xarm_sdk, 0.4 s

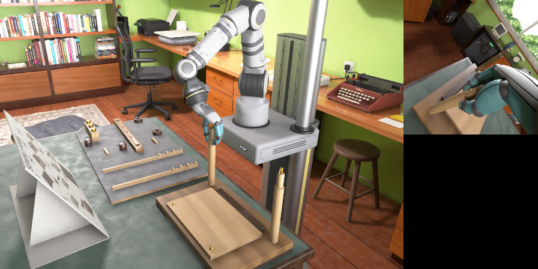R 366 206 190, 1 -2 -100, -23 97 -2, 15, tips 11 26 104, 20 53 105, 5 53 104. Base. Camera 829 972 620, -44 -79 -42, -87 49 0
arm.set_servo_cartesian([366.1, 206.5, 190.3, -179.1, 0.2, -166.5])
arm.set_gripper_position(154)
arm.move_thumb(11.2, 25.6, 104.2)
arm.move_index(19.7, 53.2, 105.3)
arm.move_middle(5.1, 52.5, 103.6)
base.move(0.0, 0.0, 0.0)

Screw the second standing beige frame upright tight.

arm.set_servo_cartesian([363.4, 207.0, 189.9, -179.7, 0.2, -220.3])
arm.set_gripper_position(0)
arm.move_thumb(16.1, 42.7, 98.2)
arm.move_index(18.7, 45.4, 102.9)
arm.move_middle(5.0, 49.3, 102.3)
base.move(0.0, -0.1, 0.0)
